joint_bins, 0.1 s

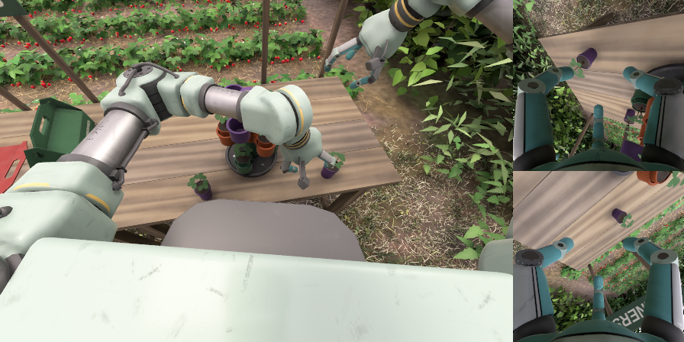R joints 92 44 -76 92 118 -95 35, 605 -200 302, 33 30 -89, 67 60 45, 82, tips 0 -49 147, 42 24 147, -42 24 147. L joints 79 9 -85 123 89 -98 86, 388 -118 182, 26 -41 -88, -48 73 -48, 81, tips 0 49 146, 42 -25 146, -42 -24 146. Torso joints 375. Base. Camera 93 3 613, 49 4 -87, 7 -100 0

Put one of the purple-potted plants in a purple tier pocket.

128 128 128 128 128 128 128 147 128 128 128 128 128 128 128 128 128 121 119 124 116 117 126 135 147 128 128 128 128 128 128 128 128 128 128 128 128 128
